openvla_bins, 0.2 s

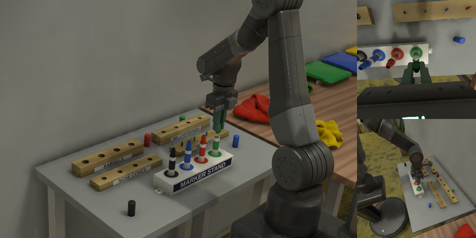R 131 23 1810, -8 89 44, 69 -27 67, 15. Base. Camera 960, 8 -89 -44

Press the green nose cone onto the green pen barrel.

128 128 128 128 128 128 20 128 128 128
